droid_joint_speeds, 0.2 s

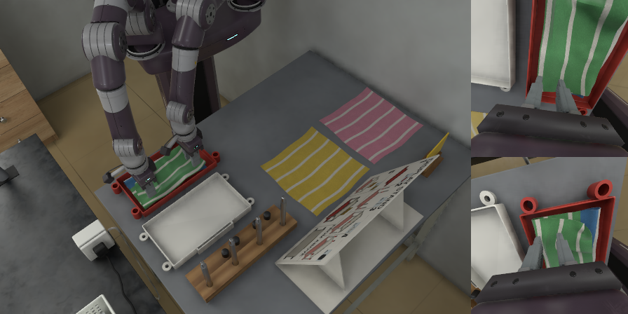R joints 35 33 57 75 0 14 -132, 347 -387 53, 0 0 -100, -99 -12 0, 29. L joints -57 72 3 75 0 30 155, 324 -216 52, 0 0 -100, -99 -14 0, 29. Torso joints 791. Base. Camera 1123 -462 1122, -54 27 -80, 54 84 -8

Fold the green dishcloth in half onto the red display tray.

[-0.09, 0.05, -0.05, -0.06, 0.02, 0.07, 0.08, 0.69, 0.06, 0.06, -0.03, -0.12, -0.01, 0.09, -0.06, 0.69, 0.000, 0.000, 0.000, 0.00]
